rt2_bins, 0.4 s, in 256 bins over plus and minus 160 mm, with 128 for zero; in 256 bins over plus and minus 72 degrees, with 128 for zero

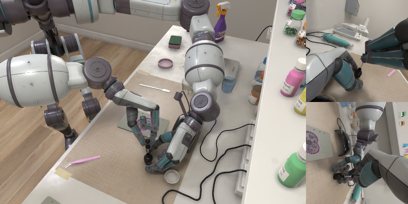R 791 244 113, 67 -9 -74, 23 97 9, 0, tips 23 45 153, 24 70 155, 9 56 78. L 803 248 22, -28 -70 -66, -93 37 0, 29, tips 22 -24 153, 22 -92 155, 9 -54 93. Camera 1212 105 700, -67 25 -69, 35 94 0

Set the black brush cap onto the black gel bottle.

0 128 128 128 128 128 128 255 128 128 128 128 128 128 128 128 128 129 128 129 127 128 127 198 128 126 128 129 131 128 128 128 128
